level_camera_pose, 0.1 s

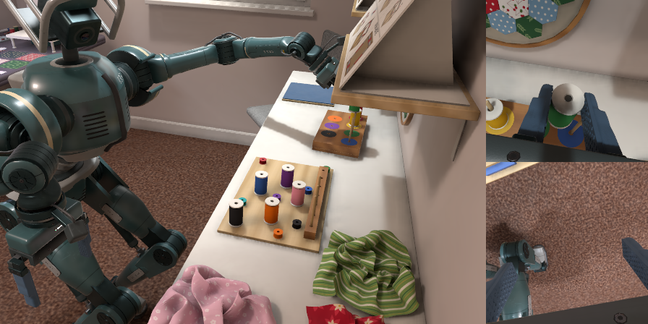R -296 511 491, 0 100 0, -37 0 -93, 110. L 334 403 1090, 77 58 -28, -35 0 -94, 31. Base. Camera 571, 1 50 86, 100 -3 0
R426628373500600500463500407110 L583601523577558472465500406031 B500500500

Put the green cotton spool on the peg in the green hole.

L586601528577558472465500406025
